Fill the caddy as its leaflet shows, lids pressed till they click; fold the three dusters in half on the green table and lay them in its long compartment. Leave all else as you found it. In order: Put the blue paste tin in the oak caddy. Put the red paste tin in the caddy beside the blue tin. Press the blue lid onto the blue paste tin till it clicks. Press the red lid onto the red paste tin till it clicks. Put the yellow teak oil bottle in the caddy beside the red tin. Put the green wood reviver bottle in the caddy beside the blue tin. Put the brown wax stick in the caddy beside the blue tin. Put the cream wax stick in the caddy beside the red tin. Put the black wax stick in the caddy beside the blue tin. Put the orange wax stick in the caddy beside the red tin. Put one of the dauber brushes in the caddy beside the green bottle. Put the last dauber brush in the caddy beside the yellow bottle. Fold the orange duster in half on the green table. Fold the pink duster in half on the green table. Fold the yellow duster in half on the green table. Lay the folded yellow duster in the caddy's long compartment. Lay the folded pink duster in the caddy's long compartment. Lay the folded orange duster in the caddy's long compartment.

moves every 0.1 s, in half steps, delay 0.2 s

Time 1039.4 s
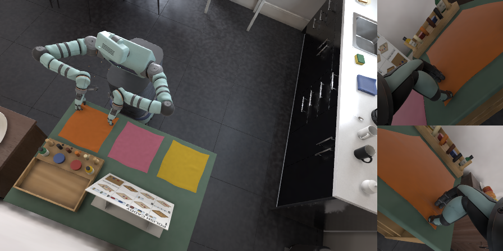C563 R391852431500600499465499407026t512514605i518552606m504555606e333804488 L441852411499600498535502594031t513488605i517446605m503442606e523805418

R501502502i500493500m500494500 Li500506500
Ri500493499m500499500 L501502502i500506500
Ri500493498m500499499 Li500507499
Rt501514498i499492497m500494498 Lt500496500i500504499
Rt502524494i498488494m500490496 Lt501486498i500510496m500504499
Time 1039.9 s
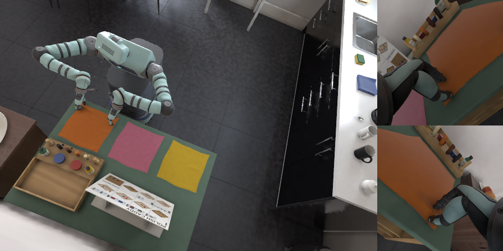C563 R391852430499600498465498407021t512514605i518543606m504552606e333804488 L441852411499600499535502594029t513488605i517451606m503442605e523805418

Rt503531490i498485492m500488495 L501502502t502476495i499515493m500507498
Rt503525491i498488493m500491496 Lt503470491i499516492m500509497
R500502500t503524491i497487492m501494498 Lt502476492i498512494m500508497
Ri497486491m501495499 Lt502483494i499510496m500507498
Ri497485492 L501498502i499512495
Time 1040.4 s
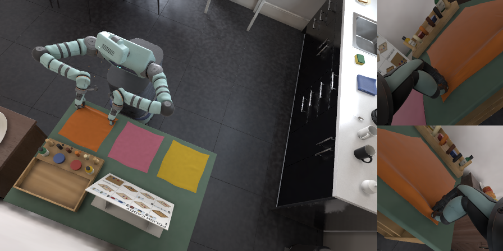C563 R391852431500600498465498406001t512525603i517536603m503542602e333805488 L441853411499600499535502594001t513470602i517464602m503450603e523805418

Rt504523491 L501500502t503485494i498513493m500504500
Rt504524491m500495498 L501502502t504483493i498515492m500504500
Rt504525491m500494498 Lt505483493m501504500
Rt504526490 Lt505482493m501504500
L498502501m500504499
